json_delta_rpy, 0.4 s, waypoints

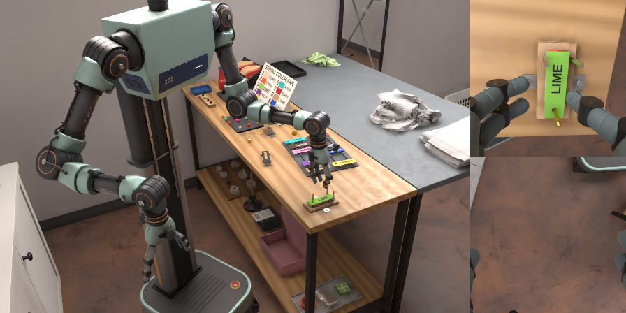R 347 -386 145, 0 0 -100, 0 100 0, 126, tips 0 -75 146, 12 74 147, -12 74 147. L 498 254 89, 11 1 -99, 87 -49 9, 34, tips 0 26 146, 12 -25 147, -12 -25 147. Base. Camera 1056 -907 976, -55 66 -51, 79 60 -7

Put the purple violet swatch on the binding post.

{"right": {"position": {"x": -0.7, "y": 1.1, "z": 0.8}, "rotation": {"roll": -0.1, "pitch": 0.0, "yaw": 0.0}, "thumb": {"thumb_x": 0.0, "thumb_y": 0.1, "thumb_z": 0.0}, "index": {"index_x": 0.0, "index_y": -0.1, "index_z": 0.0}, "middle": {"middle_x": 0.0, "middle_y": -0.1, "middle_z": 0.0}}, "left": {"position": {"x": -86.1, "y": 125.3, "z": -13.6}, "rotation": {"roll": 9.0, "pitch": -11.6, "yaw": -5.8}, "thumb": {"thumb_x": 0.0, "thumb_y": -0.2, "thumb_z": 0.0}, "index": {"index_x": 0.0, "index_y": -0.1, "index_z": -0.1}, "middle": {"middle_x": 0.0, "middle_y": 0.7, "middle_z": 0.0}}, "base": {"forward": -0.1, "left": 0.0, "turn_left": 0.0}}
